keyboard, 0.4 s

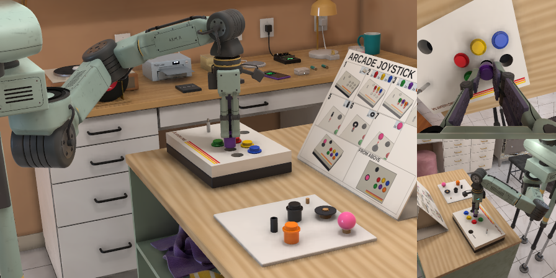R 28 489 1591, 0 100 0, 2 0 -100, 23. Base. Camera 602, -1 31 95, 100 5 0

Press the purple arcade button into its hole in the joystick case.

> f20 x23
